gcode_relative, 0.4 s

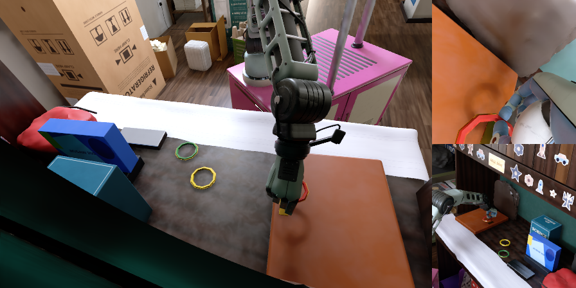R 643 649 63, 0 0 -100, 71 70 0, 0, tips 14 30 90, 16 45 92, 5 37 54, -8 35 49, -18 35 44. Camera 818 821 526, -18 -65 -74, -90 41 -15

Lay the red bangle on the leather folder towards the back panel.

G91 G1 X-15.9 Y72.6 Z-4.9 A0.0 B0.0 C0.0 S0.1
